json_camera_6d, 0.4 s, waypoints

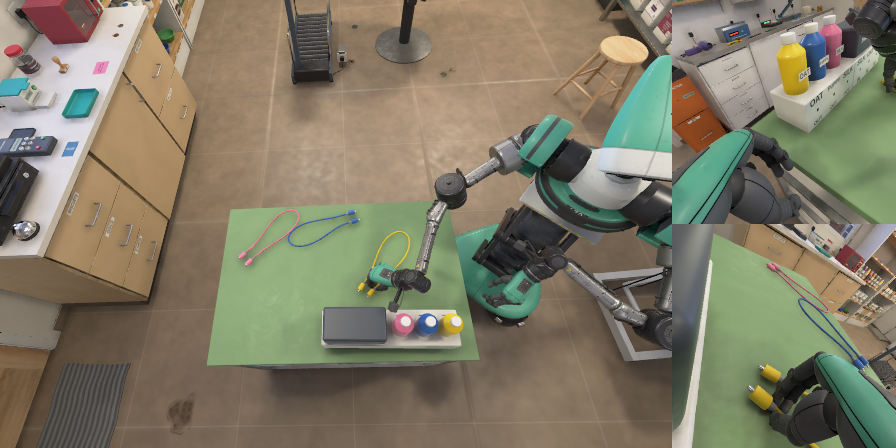R 140 221 1116, -4 49 87, -81 -53 26, 5, tips 15 33 125, 23 55 125, 6 51 126, -10 40 66, -22 39 60. L 508 222 1036, -32 27 91, 48 -78 40, 28, tips 15 -26 124, 23 -68 125, 6 -68 125, -10 -40 66, -21 -39 60. Base. Camera 1120, -6 -45 -89
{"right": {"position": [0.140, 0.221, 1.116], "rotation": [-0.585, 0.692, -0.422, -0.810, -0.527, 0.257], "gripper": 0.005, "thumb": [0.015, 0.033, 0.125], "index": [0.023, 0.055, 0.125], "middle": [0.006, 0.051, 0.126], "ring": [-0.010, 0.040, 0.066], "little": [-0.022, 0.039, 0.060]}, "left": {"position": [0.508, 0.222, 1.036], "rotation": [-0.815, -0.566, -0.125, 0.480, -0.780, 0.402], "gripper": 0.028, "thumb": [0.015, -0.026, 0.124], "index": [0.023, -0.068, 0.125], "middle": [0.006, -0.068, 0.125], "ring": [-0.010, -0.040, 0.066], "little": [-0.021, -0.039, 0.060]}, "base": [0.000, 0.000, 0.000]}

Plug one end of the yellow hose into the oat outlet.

{"right": {"position": [0.138, 0.209, 1.090], "rotation": [-0.586, 0.692, -0.423, -0.809, -0.527, 0.260], "gripper": 0.000, "thumb": [0.017, 0.053, 0.119], "index": [0.022, 0.047, 0.123], "middle": [0.005, 0.043, 0.122], "ring": [-0.010, 0.040, 0.063], "little": [-0.021, 0.039, 0.057]}, "left": {"position": [0.508, 0.222, 1.036], "rotation": [-0.815, -0.566, -0.125, 0.480, -0.780, 0.402], "gripper": 0.028, "thumb": [0.015, -0.025, 0.124], "index": [0.023, -0.069, 0.125], "middle": [0.006, -0.069, 0.125], "ring": [-0.010, -0.041, 0.066], "little": [-0.021, -0.039, 0.059]}, "base": [0.000, 0.000, 0.000]}
